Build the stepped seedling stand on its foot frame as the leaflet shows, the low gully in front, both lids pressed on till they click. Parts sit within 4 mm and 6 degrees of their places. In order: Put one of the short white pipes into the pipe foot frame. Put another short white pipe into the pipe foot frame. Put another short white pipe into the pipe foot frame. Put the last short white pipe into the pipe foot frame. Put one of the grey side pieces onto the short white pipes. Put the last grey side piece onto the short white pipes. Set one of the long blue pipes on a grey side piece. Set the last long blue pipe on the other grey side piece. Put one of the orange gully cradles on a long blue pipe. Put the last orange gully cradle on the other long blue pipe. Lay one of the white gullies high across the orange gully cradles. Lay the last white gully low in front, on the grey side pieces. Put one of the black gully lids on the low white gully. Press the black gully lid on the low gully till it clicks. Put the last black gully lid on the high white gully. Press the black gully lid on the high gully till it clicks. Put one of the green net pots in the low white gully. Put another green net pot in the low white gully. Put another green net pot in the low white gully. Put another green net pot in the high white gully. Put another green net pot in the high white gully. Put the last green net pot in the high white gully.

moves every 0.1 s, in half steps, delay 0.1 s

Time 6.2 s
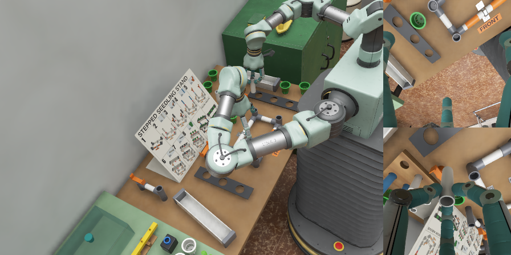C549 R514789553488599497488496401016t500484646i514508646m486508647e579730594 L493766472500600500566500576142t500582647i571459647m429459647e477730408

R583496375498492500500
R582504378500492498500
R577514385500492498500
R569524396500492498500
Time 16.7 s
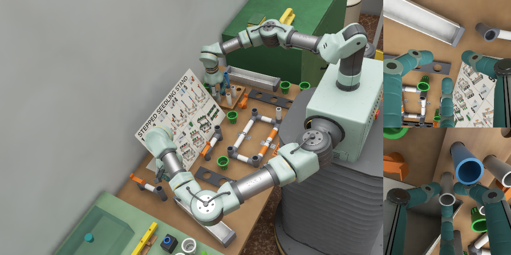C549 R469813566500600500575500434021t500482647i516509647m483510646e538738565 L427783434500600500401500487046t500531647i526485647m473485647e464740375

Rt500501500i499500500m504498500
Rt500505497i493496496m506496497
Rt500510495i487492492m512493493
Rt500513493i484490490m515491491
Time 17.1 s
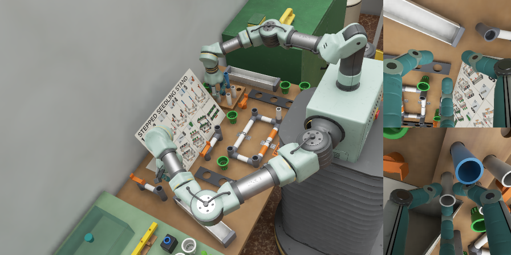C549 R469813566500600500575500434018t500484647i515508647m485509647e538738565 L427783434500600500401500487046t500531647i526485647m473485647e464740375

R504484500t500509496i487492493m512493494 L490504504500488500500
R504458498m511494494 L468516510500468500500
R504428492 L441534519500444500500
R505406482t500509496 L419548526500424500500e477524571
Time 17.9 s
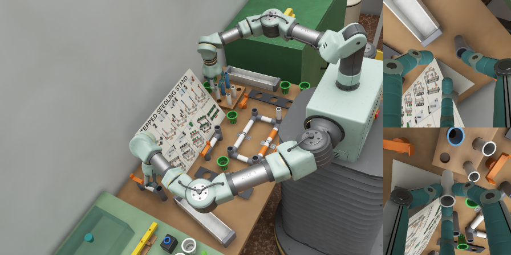C549 R469794559500600500575500434016t500484646i514508646m485509646e540727566 L409795439501600500423501436046t500531647i526485647m473485647e460744388

R518448367500506500500 L464554510500464504500
R517462361500506500500 L484532505500482502500
R517474357498506500500
R517484357498506500500
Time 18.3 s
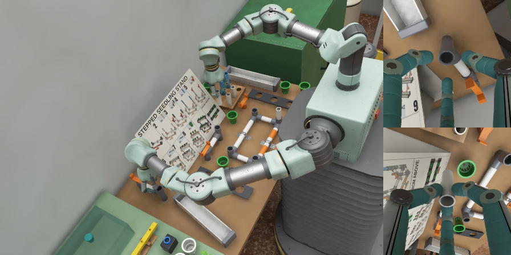C549 R472786538500600501573501431016t500484646i514508646m485509646e538720564 L402803440501600500439500421046t500531647i526485647m473485647e458748397

R517492357498506500500
R517500357500506500500
R517508357500506500500
R517516357
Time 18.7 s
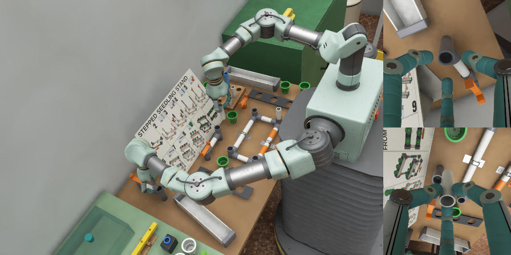C549 R474785514500600500570500429016t500484646i514508646m485509646e533718556 L402804441500600500439500421046t500531647i526485647m473485647e458748397

R517526365498506500500
R516534375
R513542399498504500500
R511548429
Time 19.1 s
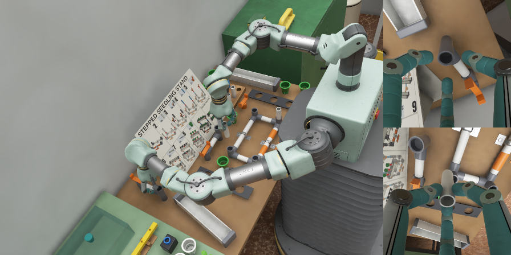C549 R477790492500600500568500427016t500484646i514508646m485509646e525722545 L402804440500600500439500421046t500531647i526485647m473485647e458748397

R508542460500502500500
R507528482
hold
hold
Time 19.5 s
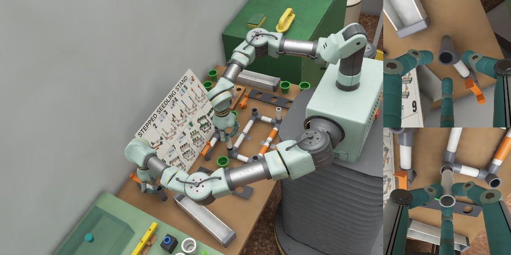C549 R477796485500600500567500426016t500484646i514508646m485509646e522727539 L402804441500600500439500421046t500531647i526485647m473485647e458748397

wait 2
R502504504498500502500
R502510506498500504500
R502514506
R502516504
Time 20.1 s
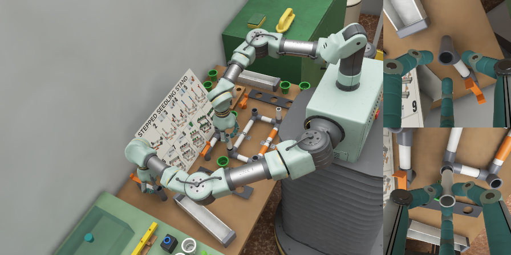C549 R477798485499600499568500426016t500484646i514508646m485509646e522728540 L402804441500600500439500421046t500531647i526485647m473485647e458748397

R502518502i488493494
R502522500
R502528500
R504532500
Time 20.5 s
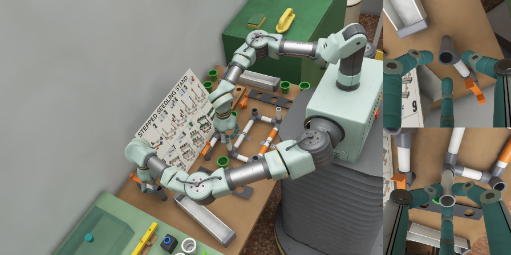C549 R477801485499600499567500426016t500484646i514508646m485509646e522730540 L402804441500600500439500421046t500531647i526485647m473485647e458748397

R504530502
R504524500
R502514500
hold
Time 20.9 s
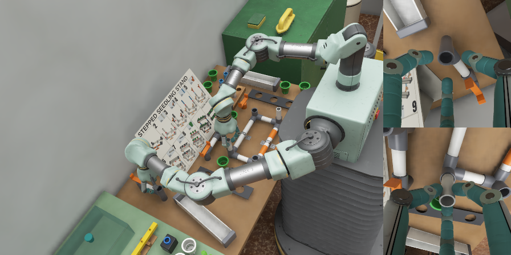C549 R477806486499600499567500426016t500484646i514508646m485509646e522734540 L402804441500600500439500421046t500531647i526485647m473485647e458748397

hold
Rt500510495i487493493m512493493
Rt500511495i486492492m513492493
Rt500512494i484491491m515491492
Rt500506497i492495496m508496496
Rt500499500i500500501m500500501
Rt500498500i501501500m499501500
Rt500497500i502502500m498501500
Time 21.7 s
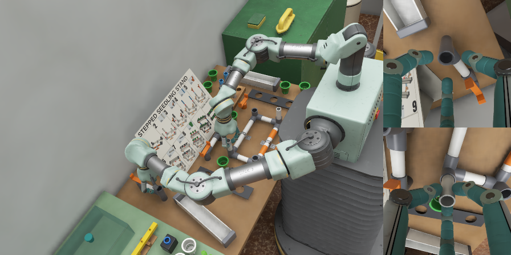C549 R477807485498600499567500426018t500483646i515508647m485509646e522734540 L402804441500600500439500421046t500531647i526485647m473485647e458748397

Rt500497500i503502500m497502500
Rt500493500i506504500m494504500
R504496502m495503500
hold
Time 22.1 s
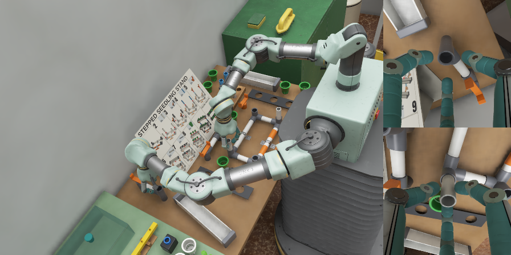C549 R477807485498600499567500426028t500478646i519511647m481512646e522734540 L402804441500600500439500421046t500531647i526485647m473485647e458748397

hold
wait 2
R502496500
R502486502
R504466504
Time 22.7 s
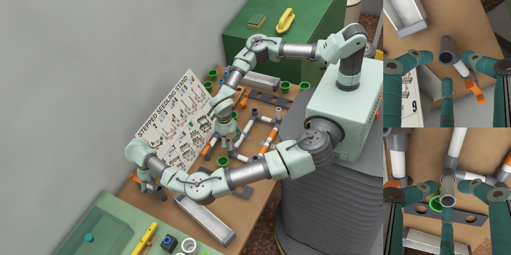C549 R477807486498600499567500426034t500475646i522513647m478513646e522734540 L402804441500600500439500421046t500531647i526485647m473485647e458748397

R505446516500506500500
R508436538498512500500
R513436567498522500500
R517444597500530500500
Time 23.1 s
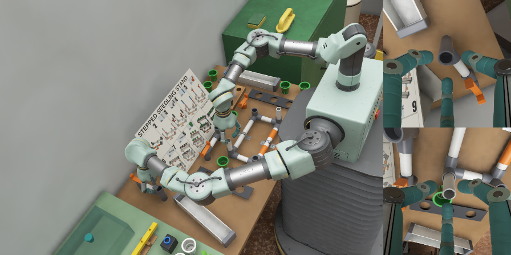C549 R478799489498600499565500424034t500475646i522513647m478513646e523730542 L402804440500600500439500421046t500531647i526485647m473485647e458748397

R520454617500536498500e550484580
R522464631500540498500e556492583
R523476637500544498500e562496583
R523484639500544498500
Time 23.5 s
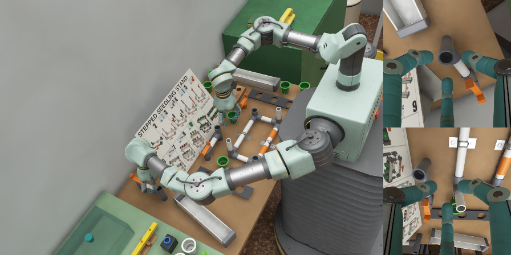C549 R480792508499600499548500412034t500475646i522513647m478513646e530726555 L402804441500600500439500421046t500531647i526485647m473485647e458748397

R523490639500544500500
R523496639500544500500
R523500639500544500500
R523506639502544498500
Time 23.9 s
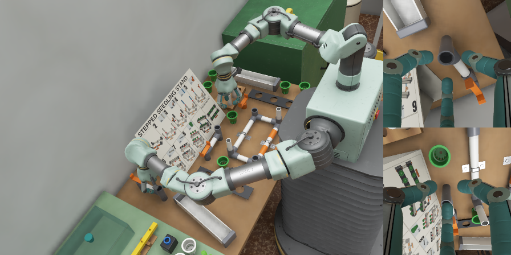C549 R483791531499600499524499403034t500475646i522513647m478513646e542725568 L402804441500600500439500421046t500531647i526485647m473485647e458748397

R523512639502544498500
R523518637502544498500
R520526631500542500500
R520532621500538500500
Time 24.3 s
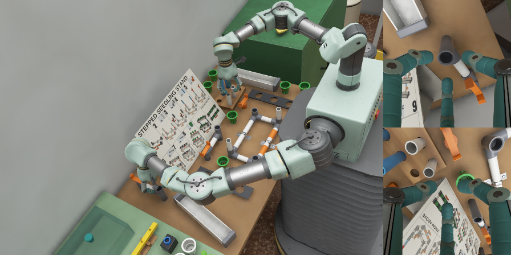C549 R486793553500600499499499400034t500475646i522513647m478513646e552726577 L402804441500600500439500421046t500531647i526485647m473485647e458748397

R517540599500530500500
R513546569502522500500
R508542540
R505528518502506500500
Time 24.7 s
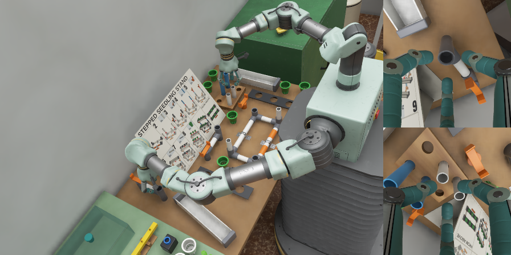C549 R488800569500600499483499402034t500475646i522513647m478513646e557731581 L402803441500600500439500421046t500531647i526485647m473485647e458748397

hold
hold
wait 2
R504508498
R504522498
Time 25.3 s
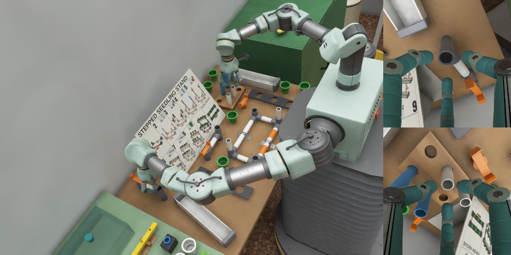C549 R488803571500600500481500402034t500475646i522513647m478513646e558733581 L402804441500600500439500421046t500531647i526485647m473485647e458748397

R504536498
R504542498
R504540500
R504534500
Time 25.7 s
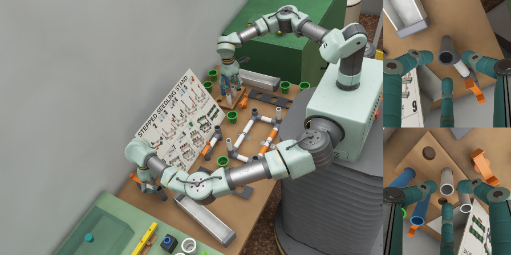C549 R488808570500600500481500402034t500475646i522513647m478513646e557736581 L402804441500600500439500421046t500531647i526485647m473485647e458748397

R504520500
R504510500
hold
R502498500
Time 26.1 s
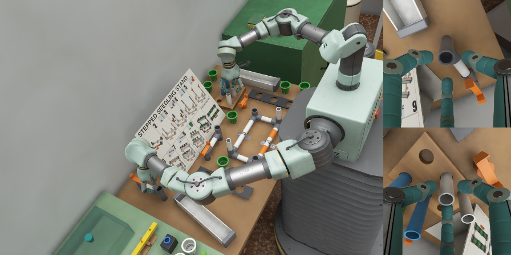C549 R488812570500600500481500402034t500475646i522513647m478513646e557739581 L402804441500600500439500421046t500531647i526485647m473485647e458748397

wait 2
Rt500504501i495497500m503498501
hold
Rt500505500m504498500
Rt500506500i495497500m505497500
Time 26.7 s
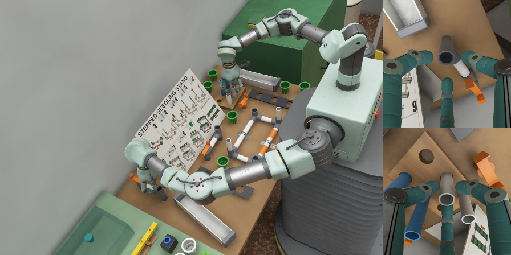C549 R488813570500600500481500402027t500479647i518510647m480512647e557739581 L402804441500600500439500421046t500531647i526485647m473485647e458748397

Rt500506500i495497500m505497500
Rt500506500i495497500
Rt500501500i499499500
Rt500506497i493496496m507495496
Rt500511494i486492492m514492492
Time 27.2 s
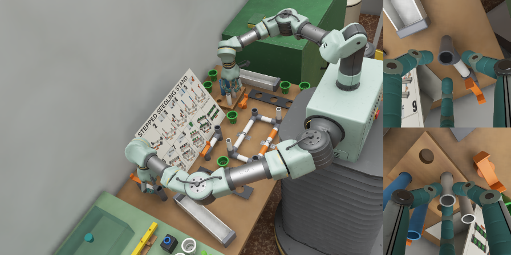C549 R488812570500600500481500402019t500484648i515509648m484510648e557739581 L402804441500600500439500421046t500531647i526485647m473485647e458748397

Rt500515492i481489488m519489488
R502484500i482490489m518490489
R502462500
R506438496
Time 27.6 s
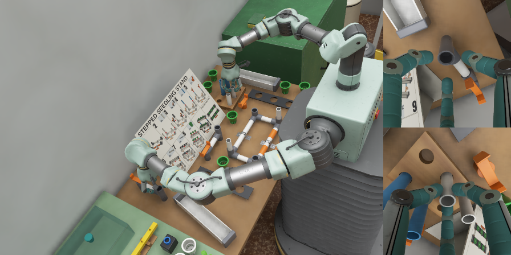C549 R488812570500600500481500402016t500485646i514508646m485509646e557739581 L402804441500600500439500421046t500531647i526485647m473485647e458748397

R511428487500502500500
R524424467500504500500
R537426442500506500500
R552430419500508500500
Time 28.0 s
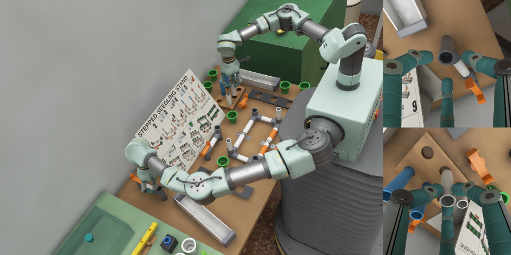C549 R489802568500600500480500402016t500485646i514508646m486509646e559733582 L402804441500600500439500421046t500531647i526485647m473485647e458748397

R561440405500508500500
R567452397498510500500
R569466393498510500500
R565484397498510498500
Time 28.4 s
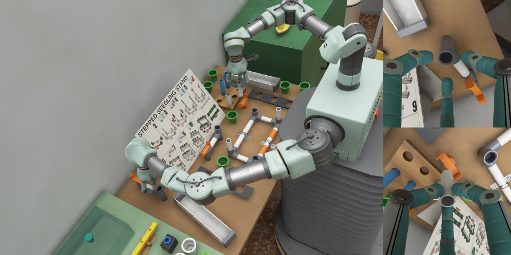C549 R498792554499600501476500403016t500485646i514508646m486509646e563727584 L402803441500600500439500421046t500531647i526485647m473485647e458748397

R558502407500508498500
R545520430500506498500
R532536452
R519538475498502500500
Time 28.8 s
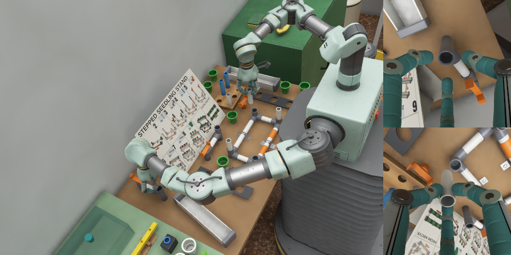C549 R508791539500600501471500404016t500485646i514508646m486509646e562728584 L402804441500600500439500421046t500531647i526485647m473485647e458748397

hold
hold
hold
hold
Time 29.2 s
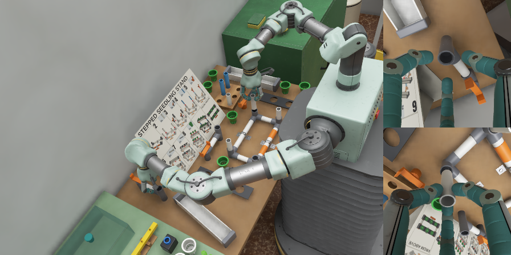C549 R510796536500600500470500405016t500485646i514508646m486509646e561732583 L402804441500600500439500421046t500531647i526485647m473485647e458748397

R504506502498500500500
R504512504
R504518504
R504518502498500502500m516489490
R502520500
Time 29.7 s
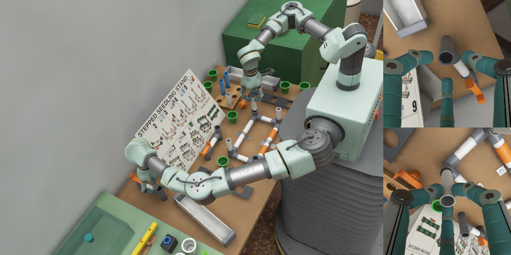C549 R510798536500600499470499405016t500485646i514508646m486509646e562733584 L402804441500600500439500421046t500531647i526485647m473485647e458748397

R502522500
R502526500
R502530500
R504530500
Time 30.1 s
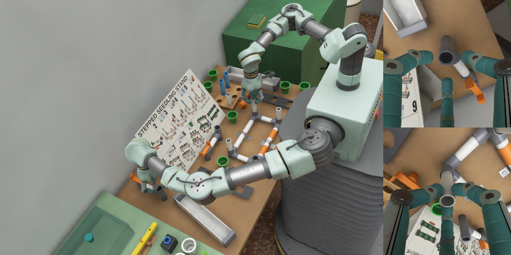C549 R510802536499600498470498405016t500485646i514508646m485509646e562736584 L402804441500600500439500421046t500531647i526485647m473485647e458748397

R504526500
hold
hold
R502500500
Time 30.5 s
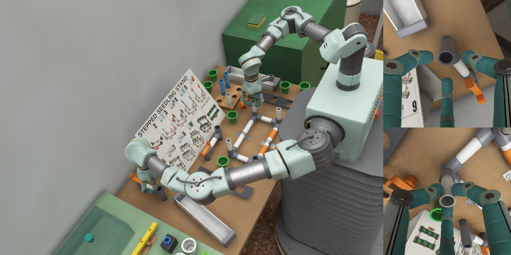C549 R510807536499600498470498405016t500485646i514508646m485509646e562739584 L402804441500600500439500421046t500531647i526485647m473485647e458748397

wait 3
Rt500510495i487493493m513492493
Rt500503499i495497498m505497498
Rt500499500i501500500m499500500
Rt500498500i502501500m498501500
Rt500497500i503502500m497502500
Rt500496500i503502500m497502500
Rt500492500i506504500m494503500
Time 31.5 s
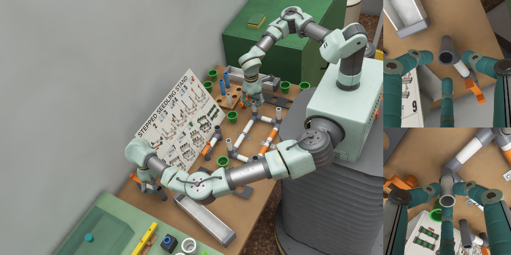C549 R510807536499600498470498405021t500482647i516509647m483510647e562739584 L402804441500600500439500421046t500531647i526485647m473485647e458748397

Rt500494500i505503500m496502500
hold
hold
hold
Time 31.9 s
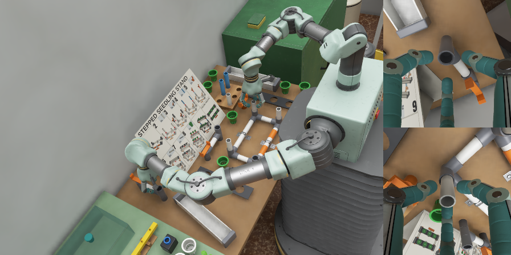C549 R510807536499600498470498405033t500475647i521512647m479512647e562740584 L402804441500600500439500421046t500531647i526485647m473485647e458748397

R502496500
R502492500
R502478502
R498460504
R487448515
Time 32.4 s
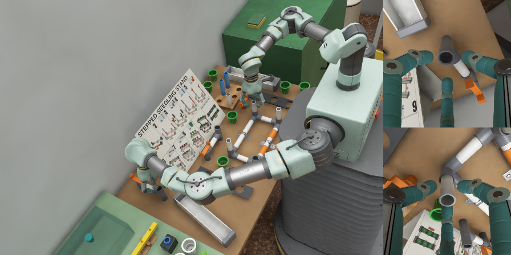C549 R510806536499600498470498405034t500475647i522512647m478513647e562739584 L402804441500600500439500421046t500531647i526485647m473485647e458748397

R471446527500498500500
R448454545502494500500
R429466562502490500500
R413480574502490500500
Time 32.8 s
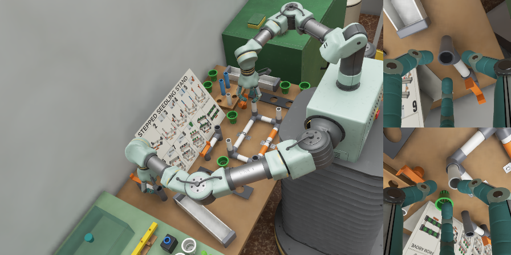C549 R506798540499600498471498404034t500475647i522512647m478513647e562733584 L402803441500600500439500421046t500531647i526485647m473485647e458748397

R408494581502490500500
R412506576502490500500
R421518570502490500500
R440528553502492502500
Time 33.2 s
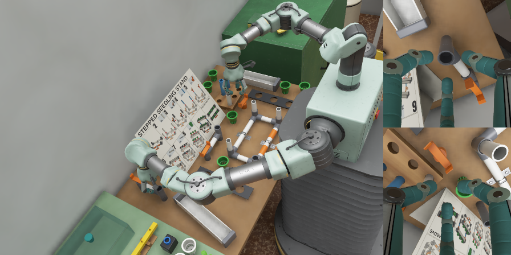C549 R491797552500600499477499403034t500475647i522512647m478513647e555731580 L402804441500600500439500421046t500531647i526485647m473485647e458748397

R462536536
R481528519
hold
hold
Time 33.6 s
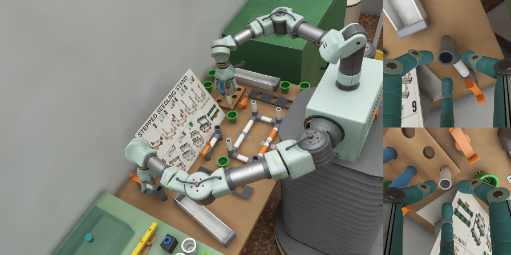C549 R482802559500600500480500402034t500475647i522512647m478513647e550734576 L402804441500600500439500421046t500531647i526485647m473485647e458748397

hold
hold
R504510500500498500500
R504524500
R504538500
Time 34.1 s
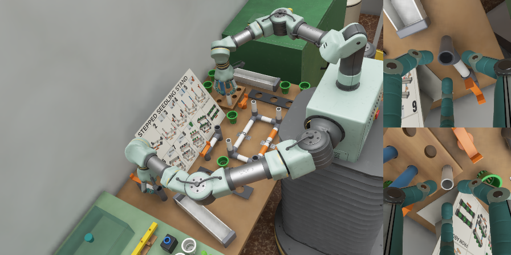C549 R482803559500600500480500402034t500475647i522512647m478513647e550734576 L402804440500600500439500421046t500531647i526485647m473485647e458748397

R504544500
R504540500
R504534500
R504522500
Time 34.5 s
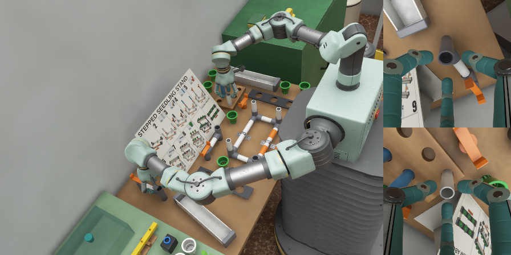C549 R482810559500600500481500402034t500475647i522512647m478513647e550738576 L402804441500600500439500421046t500531647i526485647m473485647e458748397

hold
hold
hold
hold
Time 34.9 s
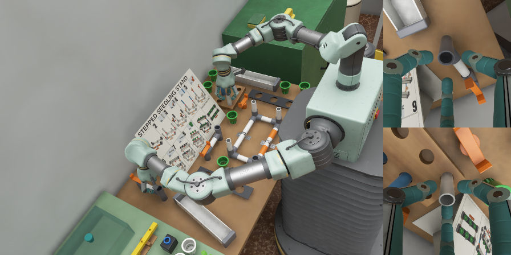C549 R482813559500600500481500402034t500475647i522512647m478513647e550740576 L402804441500600500439500421046t500531647i526485647m473485647e458748397

Rt500505500i496497500m504497500
hold
Rt500505500i495497500m504497500
Rt500505500i495498500m505498500
Rt500505500i495498500m505498500
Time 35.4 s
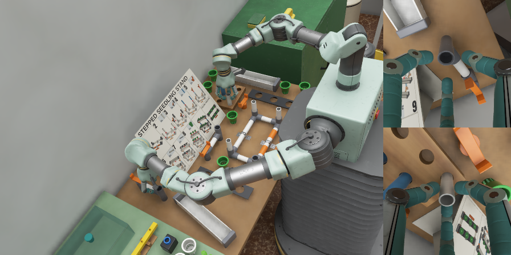C549 R482813559500600500481500402024t500480647i518510647m482510647e550740576 L402804441500600500439500421046t500531647i526485647m473485647e458748397

Rt500505500i495497500m505498500
Rt500501500i499499500m501499500
Rt500506497i493496496m507496496
Rt500511494i486492491m514492491
Rt500515492i482489488m518489488
